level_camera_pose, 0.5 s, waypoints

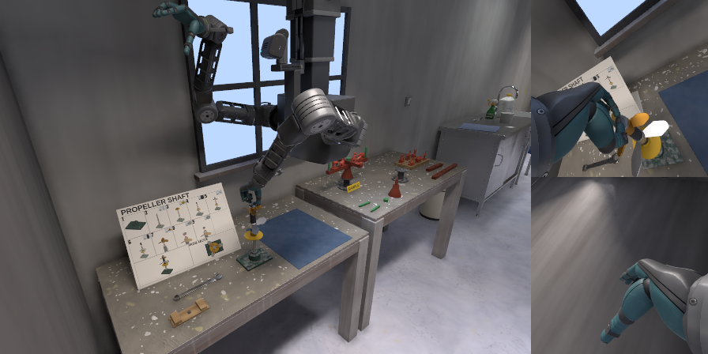R -259 -85 925, -31 57 -76, -33 -81 -48, 96, tips 15 -12 123, 21 106 124, 4 106 125, -13 107 122. L -76 573 1100, -1 100 0, 75 1 -67, 5, tips 17 -32 106, 19 -60 108, 7 -44 65, -10 -42 57. Base. Camera 851, -1 37 93, 100 3 0
R435479481469557424467419452096t500500500i500500500m500500500r500500500 L481643525499600500575501433005t500500500i500500500m500500500r500500500 B500500500

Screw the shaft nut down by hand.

L481644526499600501483501402000t500494497i501509496m500499498r500500499 B501500500
